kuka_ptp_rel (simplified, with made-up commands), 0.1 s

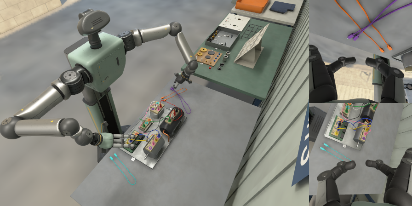R joints 81 93 -71 125 -67 24 101, 431 -321 325, 24 52 -82, 81 36 47, 22, tips 0 -20 129, 23 103 129, 0 19 131, -23 102 129. L joints 101 55 -140 91 -75 25 -134, 342 444 95, -52 -5 -85, 28 -95 -11, 21, tips 0 21 129, 23 -101 131, 0 -18 131, -23 -101 130. Torso joints 820. Base. Camera 905 -640 1247, -38 54 -75, 84 55 -4

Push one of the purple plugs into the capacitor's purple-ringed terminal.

R: GRIP(21.7)
L: PTP_REL {A1 -0.34, A2 -0.73, A3 -0.90, A4 1.67, A5 0.87, A6 -3.23, A7 -3.83}
L: GRIP(21.0)
